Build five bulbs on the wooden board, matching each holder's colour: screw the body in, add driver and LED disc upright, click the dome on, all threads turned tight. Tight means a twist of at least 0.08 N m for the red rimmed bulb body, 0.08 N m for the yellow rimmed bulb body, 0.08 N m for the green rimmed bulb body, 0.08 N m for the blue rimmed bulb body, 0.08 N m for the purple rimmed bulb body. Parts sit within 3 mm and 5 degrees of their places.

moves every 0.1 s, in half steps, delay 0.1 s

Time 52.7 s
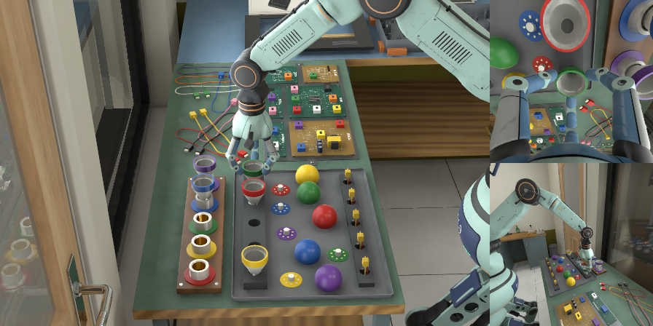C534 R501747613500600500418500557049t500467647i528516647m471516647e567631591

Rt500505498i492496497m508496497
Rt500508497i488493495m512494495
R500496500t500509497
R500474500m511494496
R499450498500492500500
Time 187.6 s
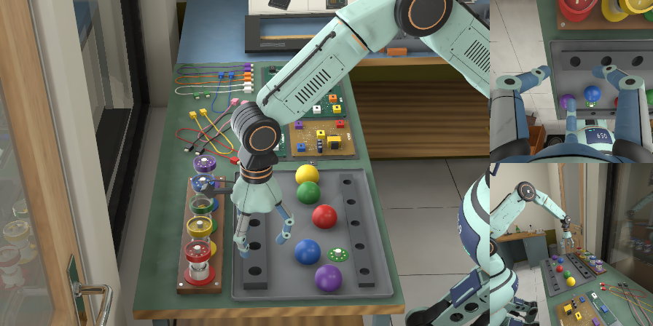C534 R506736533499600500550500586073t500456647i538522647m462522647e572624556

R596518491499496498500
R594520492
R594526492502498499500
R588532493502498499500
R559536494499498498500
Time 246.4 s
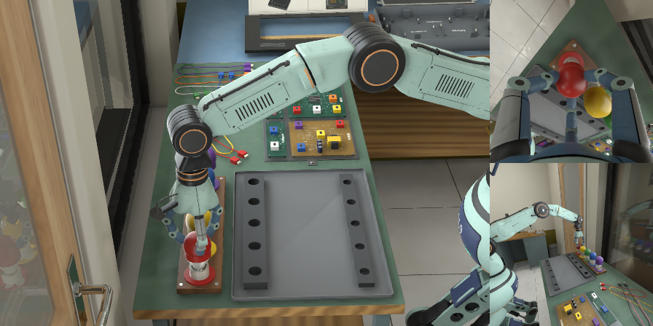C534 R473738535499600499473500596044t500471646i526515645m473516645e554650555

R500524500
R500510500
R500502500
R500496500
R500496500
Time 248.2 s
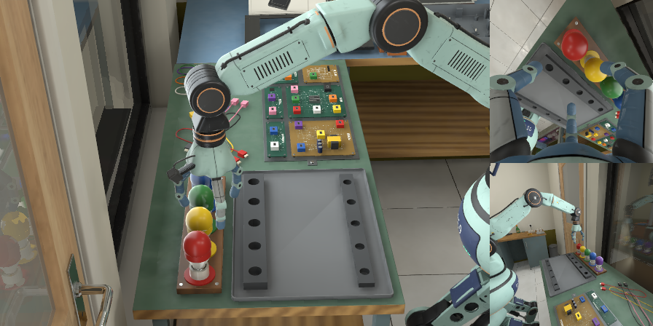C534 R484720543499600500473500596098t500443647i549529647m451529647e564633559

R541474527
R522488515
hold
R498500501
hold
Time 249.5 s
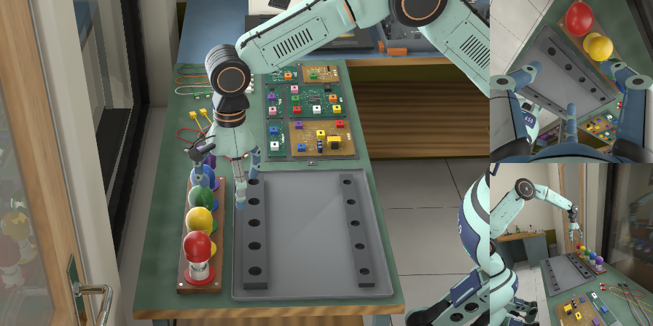C534 R491715548500600500473500596099t500442647i549529647m450529647e572623563

done
